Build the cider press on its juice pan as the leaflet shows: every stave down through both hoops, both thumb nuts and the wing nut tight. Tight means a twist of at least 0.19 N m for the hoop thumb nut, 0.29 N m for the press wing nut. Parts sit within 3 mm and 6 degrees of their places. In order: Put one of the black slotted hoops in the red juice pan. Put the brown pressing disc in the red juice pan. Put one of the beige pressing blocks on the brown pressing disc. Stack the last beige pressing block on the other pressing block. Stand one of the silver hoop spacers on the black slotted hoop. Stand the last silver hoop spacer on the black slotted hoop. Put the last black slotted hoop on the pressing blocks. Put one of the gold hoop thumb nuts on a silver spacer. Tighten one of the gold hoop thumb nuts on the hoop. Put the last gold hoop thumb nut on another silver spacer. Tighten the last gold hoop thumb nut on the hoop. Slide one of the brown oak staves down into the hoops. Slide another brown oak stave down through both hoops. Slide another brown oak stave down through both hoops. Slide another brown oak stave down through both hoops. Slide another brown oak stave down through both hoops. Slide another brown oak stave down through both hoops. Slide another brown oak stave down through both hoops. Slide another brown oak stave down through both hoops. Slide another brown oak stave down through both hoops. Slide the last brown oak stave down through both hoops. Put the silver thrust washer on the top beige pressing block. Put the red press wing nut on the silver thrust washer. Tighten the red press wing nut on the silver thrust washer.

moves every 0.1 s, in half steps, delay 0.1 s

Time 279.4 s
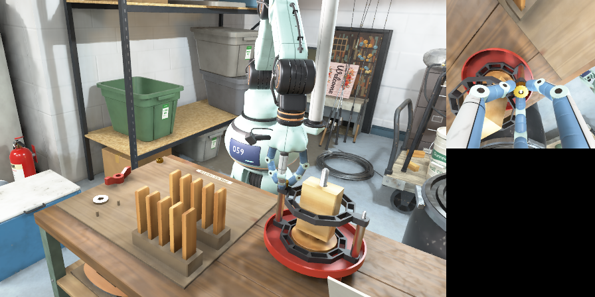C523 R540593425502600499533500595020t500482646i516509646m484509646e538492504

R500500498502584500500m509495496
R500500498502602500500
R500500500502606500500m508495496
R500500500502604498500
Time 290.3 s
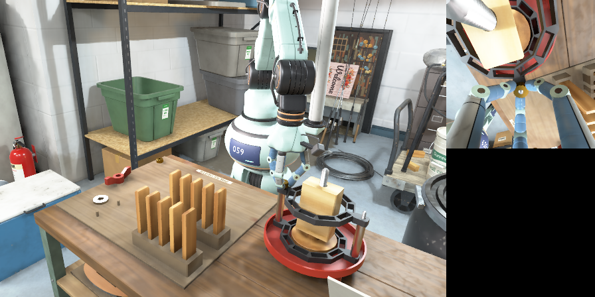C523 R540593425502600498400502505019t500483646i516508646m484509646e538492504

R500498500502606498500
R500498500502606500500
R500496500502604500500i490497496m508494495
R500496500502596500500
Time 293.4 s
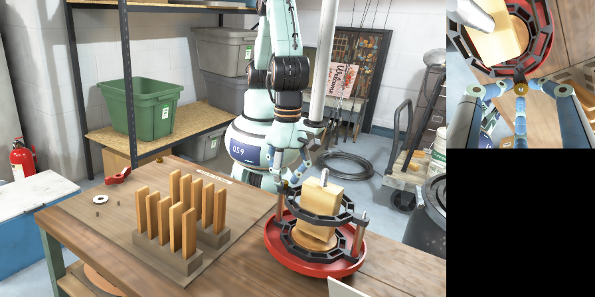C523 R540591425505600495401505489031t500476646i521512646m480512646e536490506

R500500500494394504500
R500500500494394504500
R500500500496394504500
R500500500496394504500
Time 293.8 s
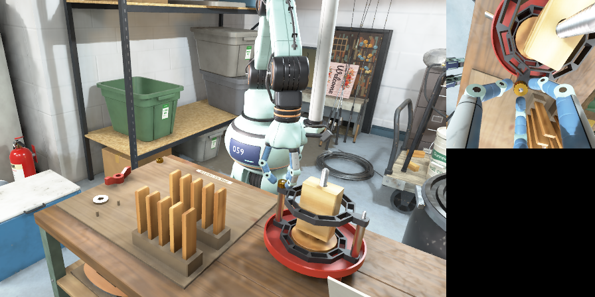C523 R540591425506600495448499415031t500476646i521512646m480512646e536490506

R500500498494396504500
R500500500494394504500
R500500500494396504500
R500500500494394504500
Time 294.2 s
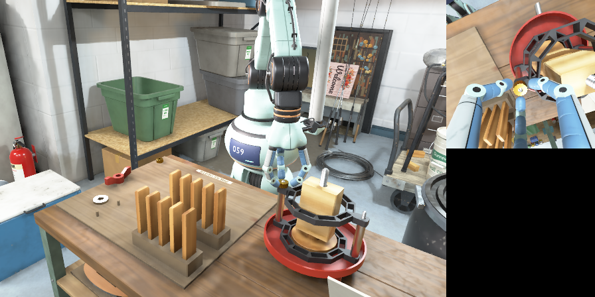C523 R540591425506600495524494403031t500476646i521512646m480512646e536490506

R500500500494394504500
R500500500496394506500
R500500500496396506500
R500500500494396504500
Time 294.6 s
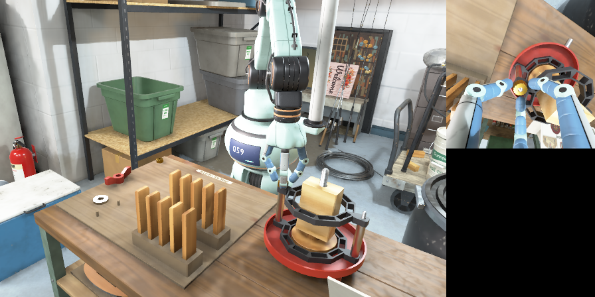C523 R540591425506600496581493442031t500476646i521512646m480512646e536490506

R500500500494394504500
R500500500494396504500
R502500500496396504500
R500500500496394506500
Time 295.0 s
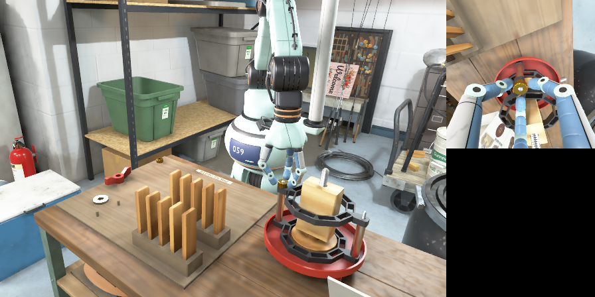C523 R540591425506600496596496528031t500476646i521512646m480512646e536491505

R500502500496394506500
R500504500498396506500
R502504500500394506500
R502504500502420506500
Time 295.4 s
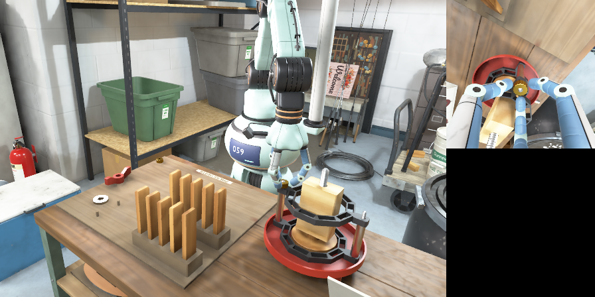C523 R540592425503600498546500589031t500476646i521512646m480512646e537491505

R500502500500462504500
hold
R498498500500500500500
hold
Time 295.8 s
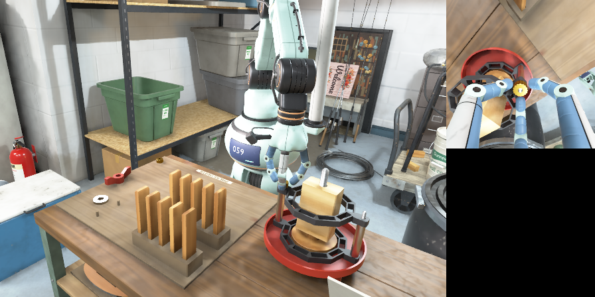C523 R540592425501600498531501595031t500476646i521512646m480512646e538492504

hold
hold
hold
R500504500
hold
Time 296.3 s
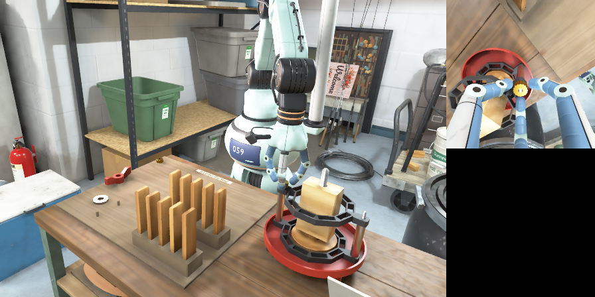C523 R540592425501600499531501595031t500476646i521512646m480512646e538492504

hold
hold
R500500498t500511500i490495500m509495500
R500500496502500498500t500504498i495498498m505497498
Rt500503500i497499500m503498500
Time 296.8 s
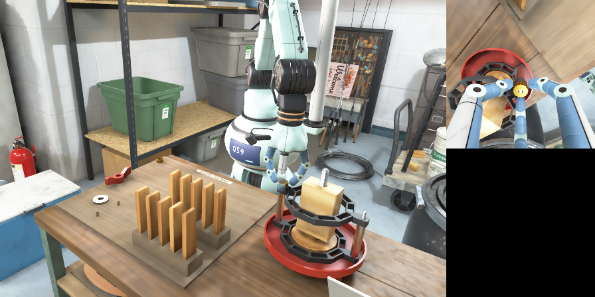C523 R540593425501600499531501595028t500479647i519511646m481511646e538492504

Rt500503499i496498498m503498498
Rt500510496i487492494m512493494
Rt500516492i479488488m520488488
Rt500517491i477487486m522487486
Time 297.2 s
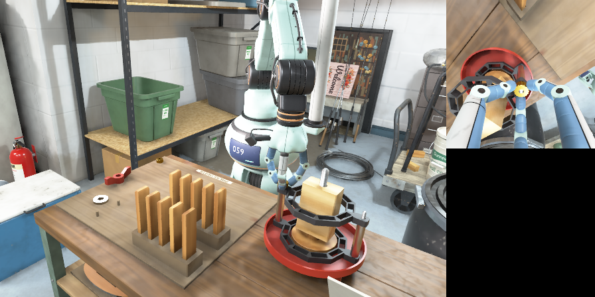C523 R540593425502600500531500595019t500484646i516510646m485509646e537493503

R500498500t500511495i484490491m515491492
R500498500500506500500
R500500500500540500500
R500500500500576500500
R500500500502592500500t500512494i483491490m515490491
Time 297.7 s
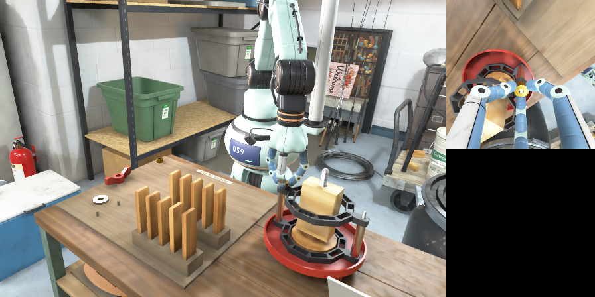C523 R540593425502600499543500590019t500484646i516509646m485509646e537493504

R500502500502594498500t500514493i480490489m517489490
R500502500502594498500t500516492i478489487m519487488
R500500500502596500500t500517491i477488486m520487487
R502500500502596500500
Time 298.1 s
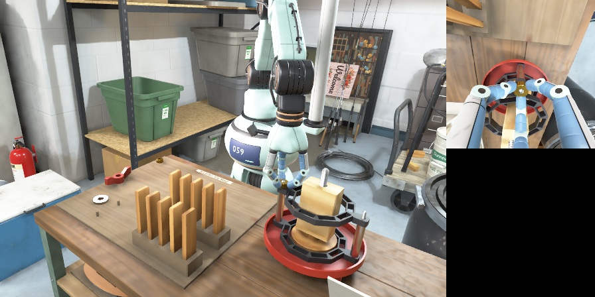C523 R540593425503600499591498541018t500484646i516509646m486509646e537492504

R502500500502594498500
R502500500502596498500
R502500500502596498500
R502500500502594498500
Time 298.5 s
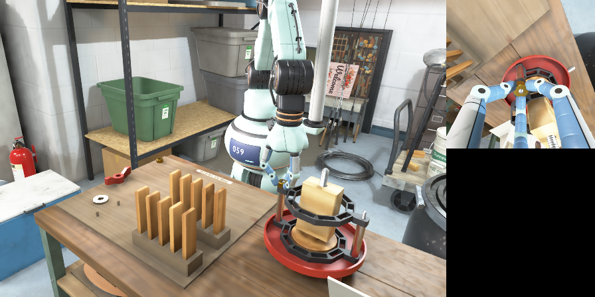C523 R540593425503600498592497461018t500484646i516508646m486509645e537492504

R502500498502596498500
R502500498502596498500
R502500498502594500500
R502500498502596500500
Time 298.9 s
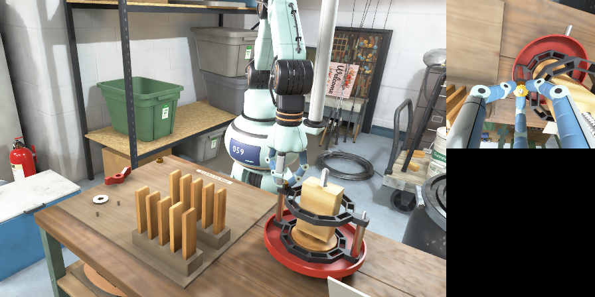C523 R540593425503600498543497410018t500484646i516508646m486509645e537492504

R504500498500588498500
R502500498500554498500
hold
hold
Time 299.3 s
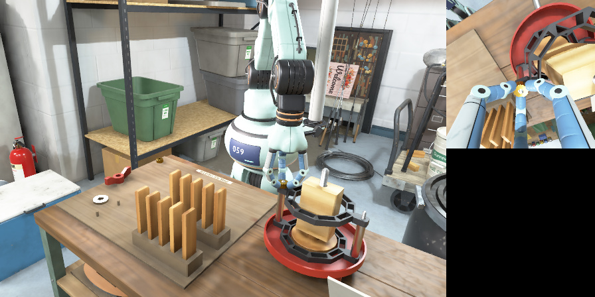C523 R540593425502600498494498400018t500484646i516508646m486509645e537492504

Ri478489487m519486488
R502500496498506500500
R504500496500544500500
R504500498500576498500
